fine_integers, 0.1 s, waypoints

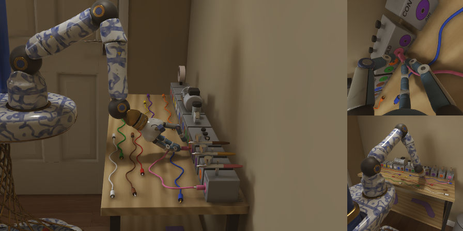R 604 -177 44, 83 2 -56, -56 0 -83, 19, tips 0 -32 146, 4 6 150, -12 6 150. Base. Camera 405 -1501 660, 12 93 -35, 99 -11 6
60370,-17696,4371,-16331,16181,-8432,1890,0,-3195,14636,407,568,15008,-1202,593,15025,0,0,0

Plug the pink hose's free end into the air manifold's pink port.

60957,-17744,4524,-15348,15365,-9292,309,0,-3274,14729,-645,432,14557,160,194,14404,0,5,1
